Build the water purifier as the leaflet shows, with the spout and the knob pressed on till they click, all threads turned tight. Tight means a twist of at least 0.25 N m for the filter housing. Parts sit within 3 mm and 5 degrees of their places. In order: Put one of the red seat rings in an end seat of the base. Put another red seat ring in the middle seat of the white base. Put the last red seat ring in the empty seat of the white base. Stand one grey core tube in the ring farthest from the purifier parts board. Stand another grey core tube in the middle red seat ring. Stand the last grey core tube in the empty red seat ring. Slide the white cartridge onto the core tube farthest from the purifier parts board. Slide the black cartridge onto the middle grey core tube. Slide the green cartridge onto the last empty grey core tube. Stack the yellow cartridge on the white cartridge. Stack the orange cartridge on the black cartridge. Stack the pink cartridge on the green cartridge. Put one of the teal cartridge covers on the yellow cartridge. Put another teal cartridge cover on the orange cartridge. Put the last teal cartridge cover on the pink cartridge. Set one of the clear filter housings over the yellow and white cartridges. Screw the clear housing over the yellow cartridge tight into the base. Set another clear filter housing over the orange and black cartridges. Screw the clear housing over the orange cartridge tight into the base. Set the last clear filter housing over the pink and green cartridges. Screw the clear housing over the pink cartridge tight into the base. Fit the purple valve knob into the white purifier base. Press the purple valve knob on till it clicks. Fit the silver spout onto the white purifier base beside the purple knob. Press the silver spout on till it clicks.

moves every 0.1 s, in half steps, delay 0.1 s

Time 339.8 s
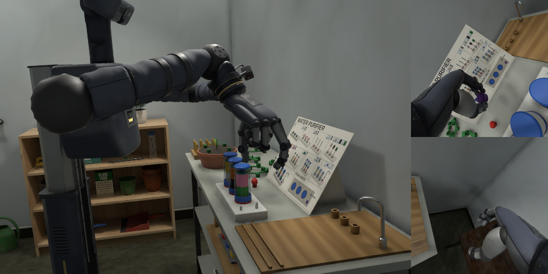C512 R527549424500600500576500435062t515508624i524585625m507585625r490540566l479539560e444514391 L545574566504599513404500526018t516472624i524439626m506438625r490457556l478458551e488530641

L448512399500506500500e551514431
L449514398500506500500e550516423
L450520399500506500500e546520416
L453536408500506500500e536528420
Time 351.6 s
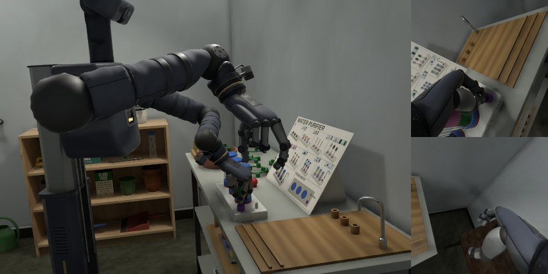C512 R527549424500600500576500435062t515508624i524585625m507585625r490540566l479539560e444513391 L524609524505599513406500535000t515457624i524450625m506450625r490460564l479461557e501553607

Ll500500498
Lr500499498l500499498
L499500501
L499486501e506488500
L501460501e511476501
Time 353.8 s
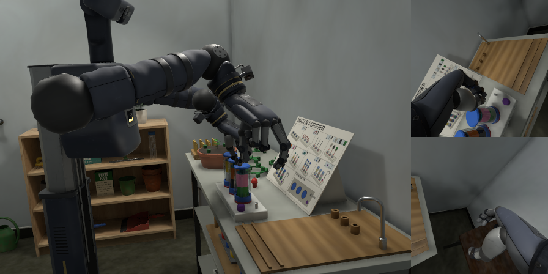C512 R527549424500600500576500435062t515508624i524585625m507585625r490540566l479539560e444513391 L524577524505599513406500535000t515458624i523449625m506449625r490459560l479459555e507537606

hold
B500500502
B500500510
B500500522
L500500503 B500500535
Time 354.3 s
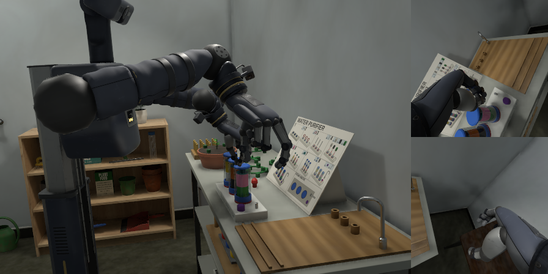C512 R528549426500600500577500437062t515508624i524585625m507585625r490540566l479539560e445513391 L524578525505599513406500533000t515458624i523449625m506449625r490459560l479459555e507537607

R503500506 B500500546
B500500555
L500500503 B500500563
B500500569
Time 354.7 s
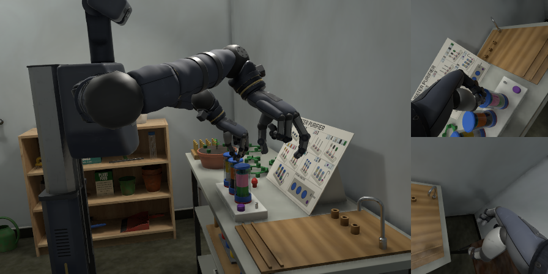C512 R542549444500600500586500448062t515508624i524585625m507585625r490540566l479539560e462513397 L523578542503599514402500520000t515458624i523449625m506449625r490459560l479459555e496537619

R500498503 L499498501500498500500 B500500575
R500498503 B500500578
L500500503 B500500580
B500500580
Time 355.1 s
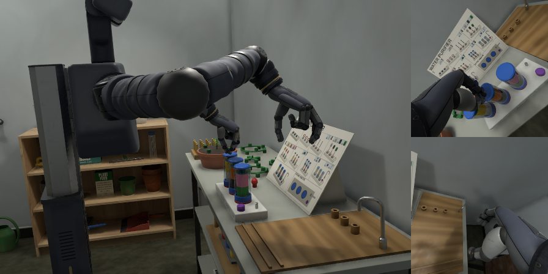C512 R558549475500600500595500469062t515508624i524585625m507585625r490540566l479539560e490513411 L517577567499599514400500497000t515458624i523449625m506449625r490459560l479459555e474537635

B500500578
B500500574
B500500568
B500500561
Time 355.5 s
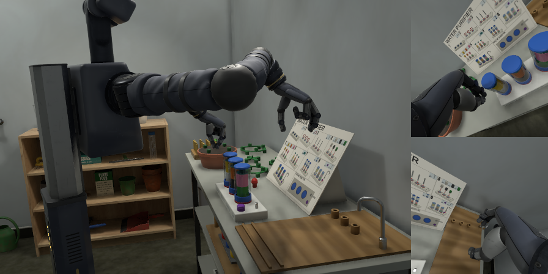C512 R566549510500600500600500491062t515508624i524585625m507585625r490540566l479539560e514513433 L506578590496599513403500474000t515458624i523449625m506449625r490459560l479459555e448537647

B500500553
R500500497 L500500497 B500500543
B500500532
R499500496 B500500521
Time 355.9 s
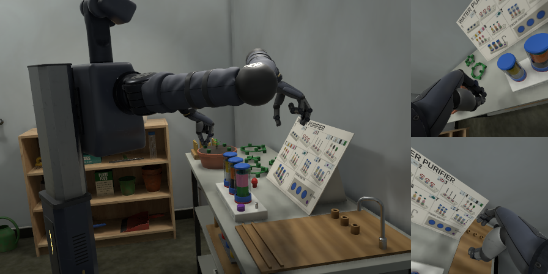C512 R567549533500600500600500505062t515508624i524585625m507585625r490540566l479539560e528513451 L495578603494599513408500460000t515458624i523449625m506449625r490459560l479459555e428537652

hold
R500500497 L502498496500502500500
R500500497
hold
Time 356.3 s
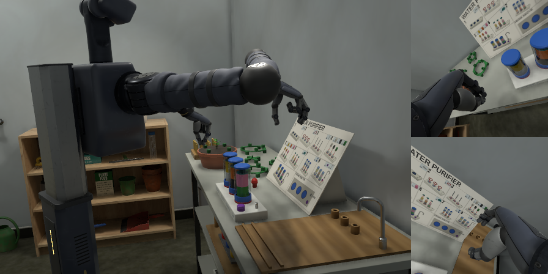C512 R566549537500600500600500508062t515508624i524585625m507585625r490540566l479539560e531513455 L494577605494599513409500459000t515458624i523449625m506449625r490459560l479459555e424538652

Lt501497498m499501499
hold
Lt501496499m500502499
hold
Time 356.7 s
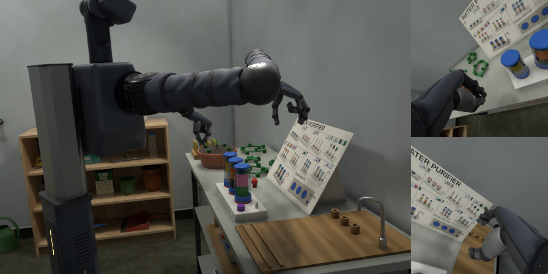C512 R566549536500600500600500508062t515508624i524585625m507585625r490540566l479539560e531514455 L494577605494599513409500459000t515458623i523450625m506449625r490459560l479459555e424537652

L500500500
hold
hold
R513512475500488500500t500509501i500492500m500492500 L479490524499506499500
R525526450500476500500t500513501i500488500m500488500 L459480550497510500500
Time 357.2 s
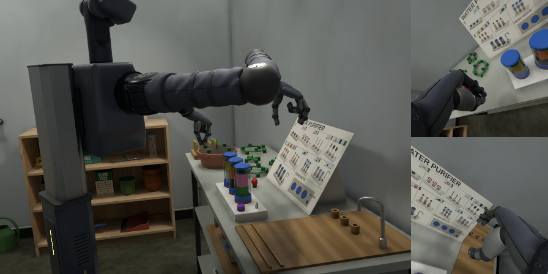C512 R566549536500600500600500508062t515508624i524585625m507585625r490540566l479539560e531514455 L494577605494599513409500459000t515458624i523449625m506449625r490459560l479459555e424537652

R534534432500470500500t500512500i500488500m500488500 L444474569497512500500
R537534427500466500500t501505499i500497500m500497499 L438472574496516498500
R541538423500464500500t502523494i499489498m499489496r500500498l500500498 L436472579496516498500e368472535
R541538423501464499500t500501500i500499500m500499500r501500500l500499500 L437472580496516501500e368470524
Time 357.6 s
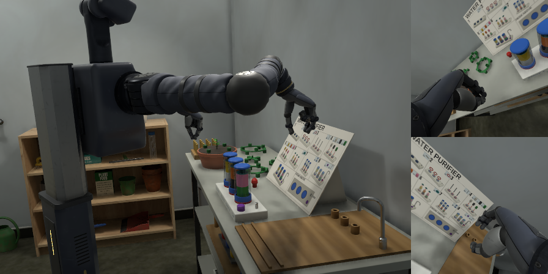C512 R572554526500600500597500525038t515520624i524574625m507573625r490540566l479539560e521518442 L485573616495599511406500466000t515458624i523449625m506449625r490459560l479459555e404534661

R541538423501464499500t501518496i499489498m500489498r500500499l500500499 L437470580496516501500e370470511
R541540423501464499500t499491503i501502501m500503502r500500501l501500501 L436470579494516500500e373474499
R541540423500464500500 L436470579496516498500e382472488
R540538424499464499500 L437472580497516500500e392472481
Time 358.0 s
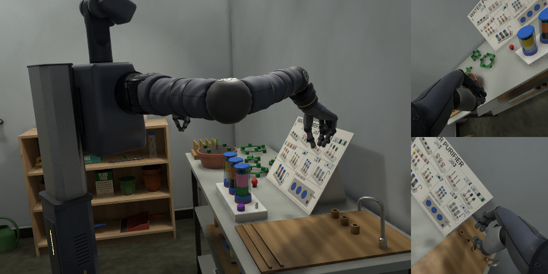C512 R582564508500600500585500553017t516534622i523566624m506565624r490540565l479539559e511520432 L470566634497600508402499479000t515458624i523449625m506449625r490459560l479459555e376528663

R541538426499464499500 L439472579497516500500
R542538424499464499500t500498500 L439472579494516500500
R542540424500464500500 L437472580494516500500
R541540426500462500500 L437472580497516500500
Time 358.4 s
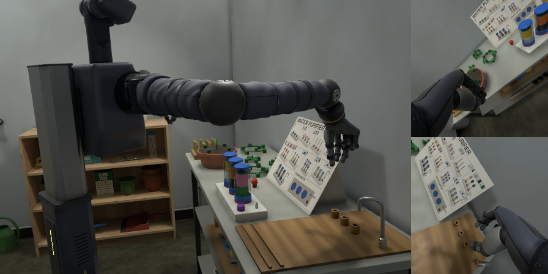C512 R591572491500600500569500573032t515523625i524570625m506571625r490540566l479539560e509521431 L457560651499600505400499491000t515458624i523449625m506449625r490459560l479459555e355523658

R541540426499462499500 L438472577497516500500
R539538427499464499500 L438472577496516501500
R535532434500468500500 L437472580496518501500
R528524448501476499500 L440474577497518500500
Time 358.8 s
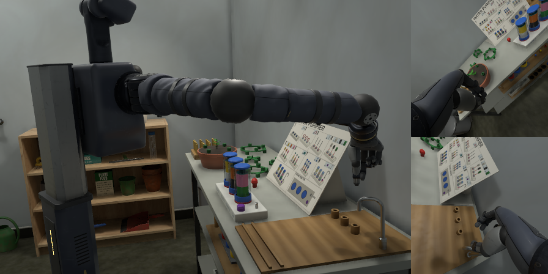C512 R599581476499600500547500588033t515523625i524570625m506571625r490540566l479539560e515520436 L443554668500600503400500502000t515458624i523449625m506449625r490459560l479459555e343520653

R517514471500486497500 L447478566497514500500
L457482551497510500500
L476488530
L491496511500502500500
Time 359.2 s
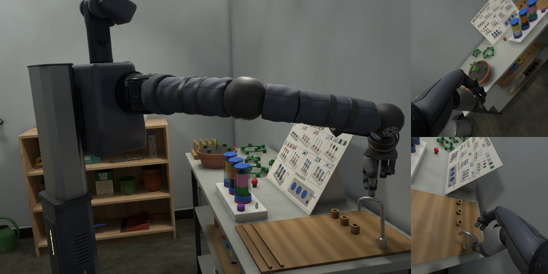C512 R603584469500600501536499593033t515523625i524570625m506571625r490540566l479539560e521520442 L433550681500600500401500512000t515458624i523449625m506449625r490459560l479459555e341520651

L500500500
hold
hold
hold
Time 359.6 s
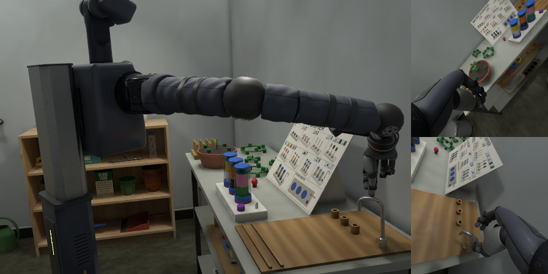C512 R603584469500600500536500593033t515523625i524570625m506571625r490540566l479539560e521520442 L431549683500600500401500513000t515458624i523449625m506449625r490459560l479459555e341520651

hold
R497498500
hold
hold
hold
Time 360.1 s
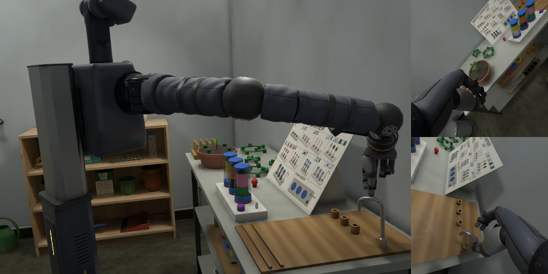C512 R603584469500600500537500593033t515523625i524570625m506571625r490540566l479539560e521520441 L431549683500600500401500513000t515458624i523449625m506449625r490459560l479459555e341520651

R501512501500502500500t500506500i500495500m500495500
R503524503500504500500
R501528501499504501500t500506500i500495500m500495500
R500524500t500505500i500495500m500495500
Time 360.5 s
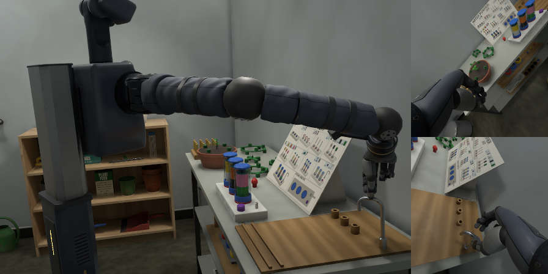C512 R603587469500600500538500592024t515528625i524566625m506567625r490540566l479539560e521520442 L431549683500600500401500513000t515458624i523449625m506449625r490459560l479459555e341520651

R500518500t500505500i500495500m500495500
R500512500t500505500i500495500m500495500
Rt500505500i499495500m500495500
Rt500505500i499495500m500495500
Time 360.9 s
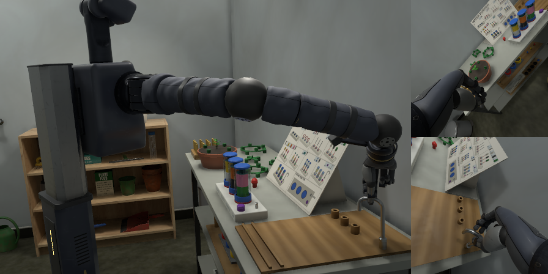C512 R603590469500600500539500592012t515533625i524560625m506561625r490540566l479539560e522521443 L431549683500600500401500513000t515458624i523449625m506449625r490459560l479459555e341520651

Rt500505500i500495500m500495500
Rt500502500i500494500m500495500
Rt500504498i500498499m500499499
Rt501511496i499496498m500497498r500500498l500500499
